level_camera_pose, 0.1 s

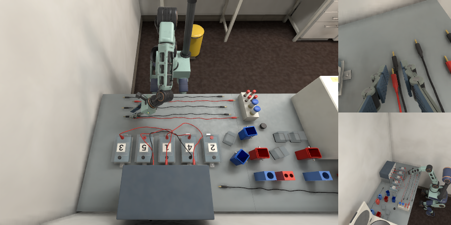R -222 837 401, -71 71 0, 0 0 100, 27. Base. Camera 889, 0 90 44, 100 0 0
R444709350429571500500500600027 B500500500

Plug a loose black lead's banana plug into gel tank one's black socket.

R441709350429571500500500600024
